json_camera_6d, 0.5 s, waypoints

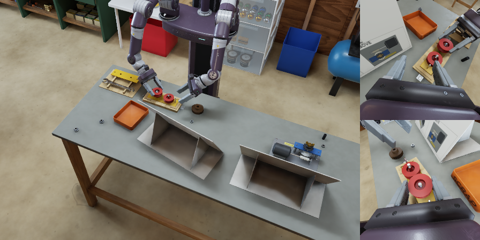R -131 -165 1962, 56 82 6, -72 52 -46, 58. L 3 -129 1874, -78 48 40, -13 -75 65, 69. Base. Camera 1452, 1 -65 -76
{"right": {"position": [-0.131, -0.165, 1.962], "rotation": [0.410, -0.217, -0.886, -0.717, 0.524, -0.460], "gripper": 0.058}, "left": {"position": [0.003, -0.129, 1.874], "rotation": [-0.613, -0.456, -0.645, -0.129, -0.748, 0.651], "gripper": 0.069}, "base": [0.000, 0.000, 0.000]}

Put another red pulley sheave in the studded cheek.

{"right": {"position": [-0.132, -0.157, 1.972], "rotation": [0.410, -0.217, -0.886, -0.718, 0.523, -0.460], "gripper": 0.048}, "left": {"position": [0.003, -0.129, 1.874], "rotation": [-0.613, -0.456, -0.645, -0.129, -0.748, 0.651], "gripper": 0.069}, "base": [0.000, 0.000, 0.000]}
